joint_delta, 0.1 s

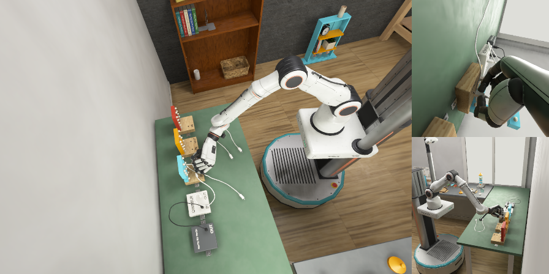R joints -3 48 93 -62 -60 -14, 802 221 834, 84 27 -48, -31 95 -1, 0, tips 21 52 153, 27 80 157, 9 64 89, -14 61 79, -31 59 72. Torso joints 478. Base. Camera 601 609 1818, 12 -50 -86, -99 -2 -12

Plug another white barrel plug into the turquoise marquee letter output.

R502507496501501496500t507521490i503478486m500500500r500500500l501499501 B500500500
